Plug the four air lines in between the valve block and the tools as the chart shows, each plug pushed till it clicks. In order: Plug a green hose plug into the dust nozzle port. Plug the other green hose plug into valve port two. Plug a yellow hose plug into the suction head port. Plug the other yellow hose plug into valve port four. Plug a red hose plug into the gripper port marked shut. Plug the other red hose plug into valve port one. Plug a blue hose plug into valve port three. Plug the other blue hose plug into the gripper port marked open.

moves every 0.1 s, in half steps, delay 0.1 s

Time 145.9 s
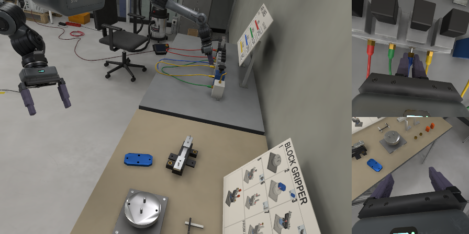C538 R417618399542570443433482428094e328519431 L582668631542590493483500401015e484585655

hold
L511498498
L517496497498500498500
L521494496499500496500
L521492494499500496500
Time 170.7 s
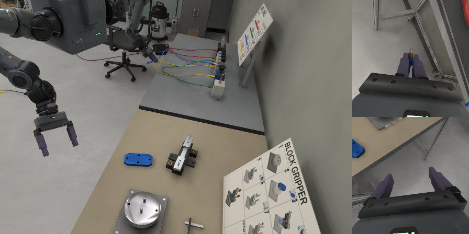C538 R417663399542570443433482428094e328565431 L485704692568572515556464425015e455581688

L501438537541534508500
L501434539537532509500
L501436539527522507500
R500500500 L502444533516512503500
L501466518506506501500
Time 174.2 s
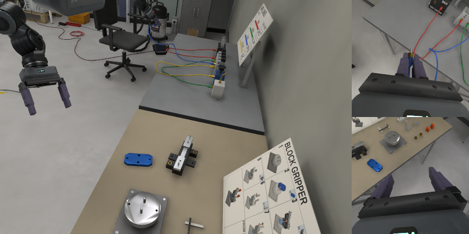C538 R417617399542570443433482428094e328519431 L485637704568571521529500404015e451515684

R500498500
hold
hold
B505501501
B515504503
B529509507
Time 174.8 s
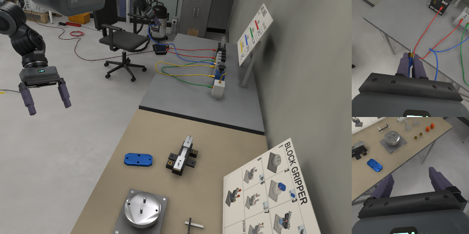C538 R418618399542571443433482428094e329519431 L485637704568571521529500404015e452515683

B541513510
B550515511
B555516512
B554516512
B549514512
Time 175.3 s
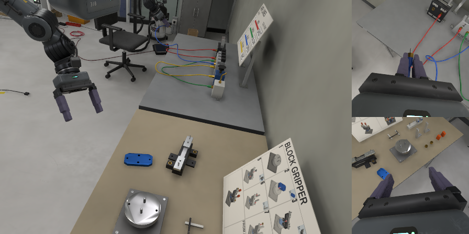C538 R448617396544570444435482426094e357519425 L504637703567571523533500406015e471515681

B541512510
B530509507
B516505503
hold
hold
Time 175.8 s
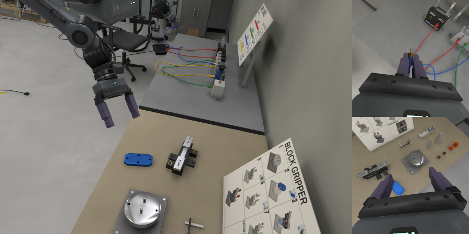C538 R474617394546570446438482424094e382519420 L521637703566571525536500407015e488515680

hold
hold
hold
hold
hold
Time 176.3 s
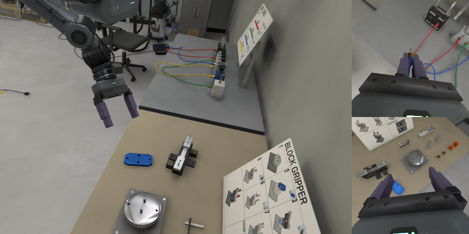C538 R473617394546570446438482424094e381519420 L520637703566571525536500407015e487515680

L536500504500502500500
L573502511500508500500
L598506518500518500500
L608514524500528500500
L609526528500538500500
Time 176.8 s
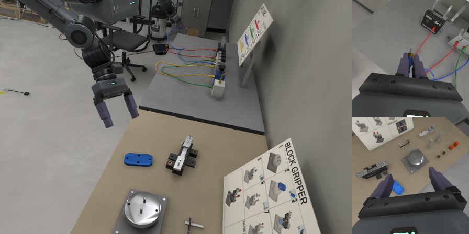C538 R473617394546570446438482424094e381519420 L534638706568570520529500404015e488515680

L606538530500542500500
L602550523502542500500
L599560512502540500500
L597566503500530500500
L596568495500518498500
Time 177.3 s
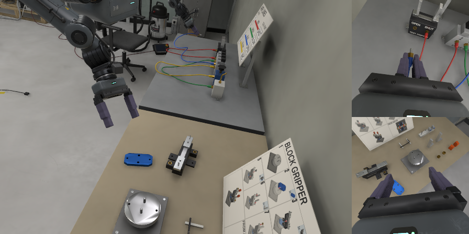C538 R473617394546570446438482424094e381519420 L563650712570571494491500400015e494536684

L597564489
L594558487502502500500
L579542488
L561526491
L533512496
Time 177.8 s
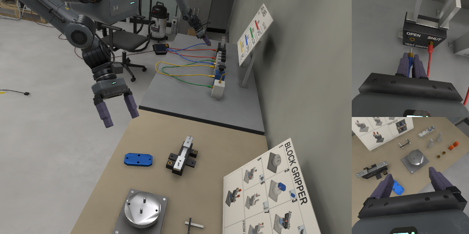C538 R473617394546570446438482424094e381519420 L588666710570571487482500402015e500563681

L511504498
hold
hold
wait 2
L498500502
hold
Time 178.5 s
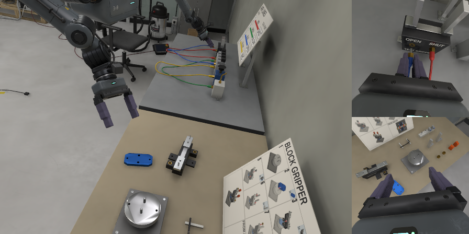C538 R473617394546570446438482424094e381519420 L593667709570571488482500402015e501566679

hold
hold
L504500499498500498500
L509500497499500496500
L513502496
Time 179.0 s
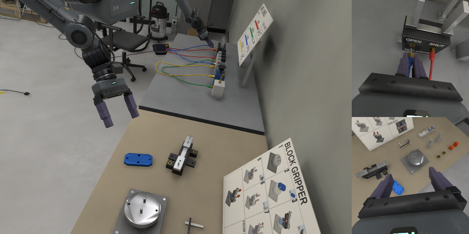C538 R473617394546570446438482424094e381519420 L593668709571570487482500402015e501567679

L515500497
L515498497500500498500
L515498497
L515500497499500496500
L517498497499500494500
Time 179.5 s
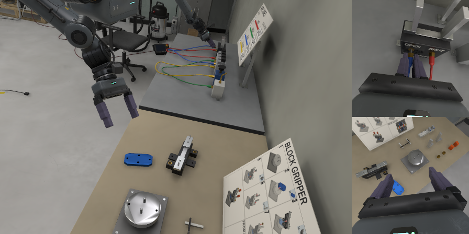C538 R473617394546570446438482424094e381519420 L597668708572569487482500402015e502569678

L519496495499498492500
L523494494499498492500
L523490494499500494500
L528488493497502493500
L534488492497500491500
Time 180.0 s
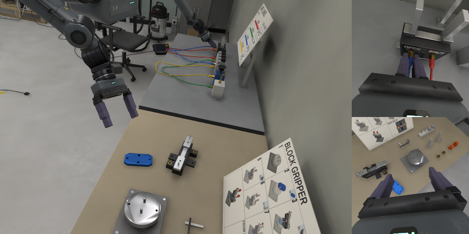C538 R472618394546571446438482424094e381519420 L598668708574566487483500401015e503572677

L536488490
L523492494499500496500
L506496499500500498500
L498500502500500500500
L493502503500500502500
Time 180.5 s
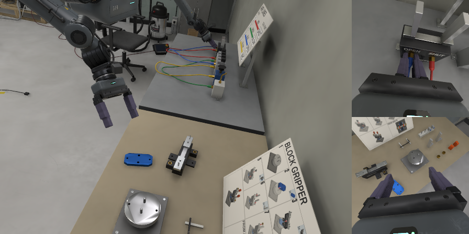C538 R473617394546570446438482424094e381519420 L600668708574566488483501401015e503573677

L492502501
hold
hold
L496502499500500502516
L498500500500500500500
hold
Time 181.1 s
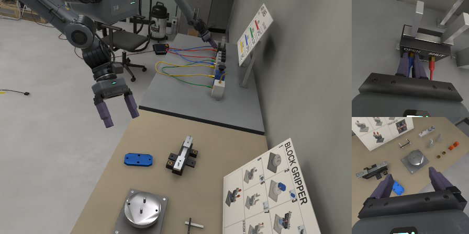C538 R473617394546570446438482424094e381519420 L600668708574566488483500401015e503572677

L496498501
hold
L496498501
hold
L494494501
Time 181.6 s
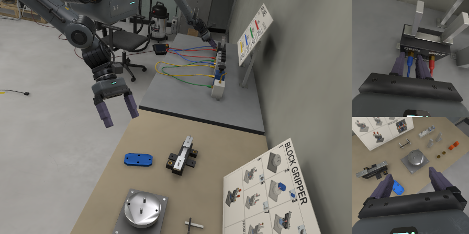C538 R473617394546570446438482424094e381519420 L599667708574566488483500401031e503572677

L479480504
L460462507
L439444513
L426432513
L420428514
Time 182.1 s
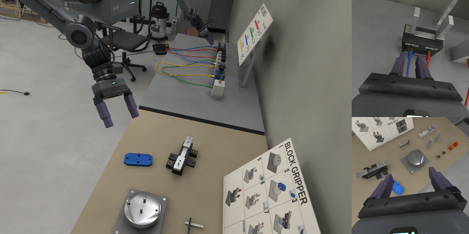C538 R473617394546570446438482424094e381519420 L590660709574566488484501401031e499558682

L418426514
L421426512e475412502
L425428513
L437438511
L454454508
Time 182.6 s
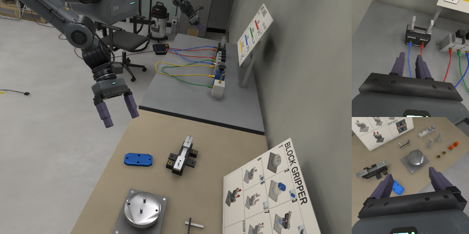C538 R473617394546570446438482424094e381519420 L568639713574566488484501401031e493532683

L475476504
hold
hold
hold
hold
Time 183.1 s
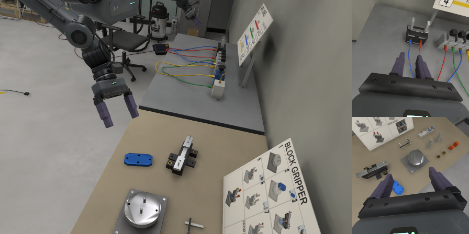C538 R473617394546570446438482424094e381519420 L562633714574566488484500401031e492526683

hold
hold
hold
hold
hold
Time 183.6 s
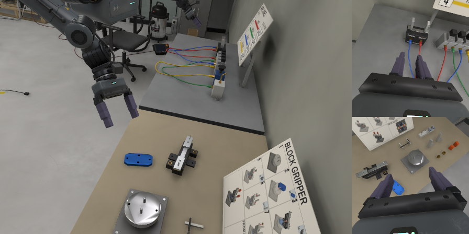C538 R473617394546570446438482424094e381519420 L562633714574566488483500401031e492526683

done
